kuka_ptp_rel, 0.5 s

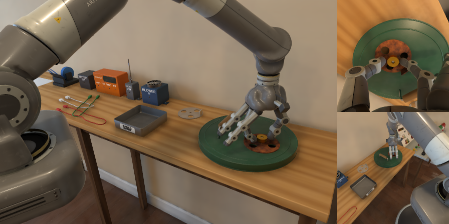R joints -20 56 -33 82 17 62 163, 702 -4 937, 0 0 -100, -93 36 0, 36, tips 0 -31 176, 30 124 157, 0 28 178, -30 125 157. Torso joints 850. Camera 146 -482 1379, 39 81 -44, 88 -47 -8

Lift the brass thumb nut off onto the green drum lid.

PTP_REL {A1 0.21, A2 0.04, A3 0.31, A4 -0.05, A5 -0.15, A6 -0.19, A7 -0.78}
GRIP(26.5)
SET_thumb({thumb_x 0.0, thumb_y 5.2, thumb_z 0.0})
SET_middle({middle_x 0.0, middle_y -5.1, middle_z 0.1})
